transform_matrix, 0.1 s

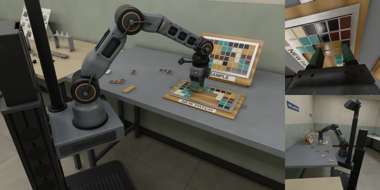R 554 -102 31, 0 0 -100, 86 51 0, 54. Base. Camera -66 -810 500, 37 79 -50, 90 -43 -1
matrix: -0.512 0.859 -0.001 0.554 0.859 0.512 0.004 -0.102 0.004 0.001 -1.000 0.031; gripper: 0.054
base: 0.000 0.000 0.000

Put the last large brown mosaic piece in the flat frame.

matrix: -0.519 0.855 -0.001 0.548 0.855 0.519 0.004 -0.096 0.004 0.001 -1.000 0.049; gripper: 0.066
